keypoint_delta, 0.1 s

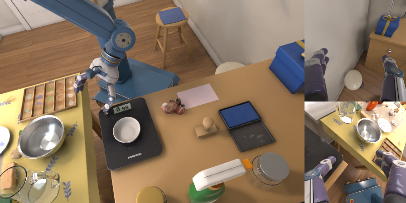R -254 493 364, -57 74 -35, -77 -34 53, 98, tips 0 -58 146, 12 57 146, -12 57 146. L 386 368 887, 62 53 -58, -73 11 -67, 126, tips 0 75 145, 12 -74 147, -12 -74 147. Camera 556, -9 82 56, 99 11 0

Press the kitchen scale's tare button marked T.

R499499501504502497497499502t500500500i500500500m500500500 L500500500500500500500500500
